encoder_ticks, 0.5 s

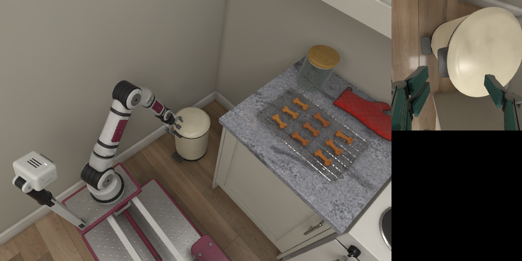R joints 73 41 -5 116 -3 2 -79, 485 -531 452, 4 -36 -93, 11 -93 36, 83. Torso joints 18. Camera -280 -7 1872, 40 -36 -85, -65 -76 2
2874,2513,1997,3373,2009,2070,1154,83,18

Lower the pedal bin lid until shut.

done
